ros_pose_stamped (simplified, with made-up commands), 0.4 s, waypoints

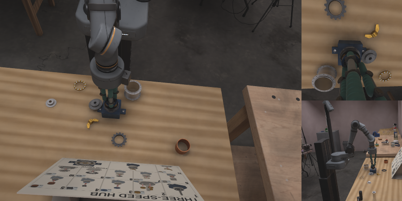R 454 81 98, 0 0 -100, 71 -70 0, 28. Base. Camera 868 162 795, -52 9 -85, -3 99 12
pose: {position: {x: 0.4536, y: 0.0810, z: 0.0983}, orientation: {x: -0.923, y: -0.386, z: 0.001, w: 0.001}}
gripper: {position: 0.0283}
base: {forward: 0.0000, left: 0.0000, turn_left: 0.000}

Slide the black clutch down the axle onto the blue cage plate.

pose: {position: {x: 0.4534, y: 0.0810, z: 0.0972}, orientation: {x: -0.921, y: -0.390, z: 0.001, w: 0.001}}
gripper: {position: 0.0404}
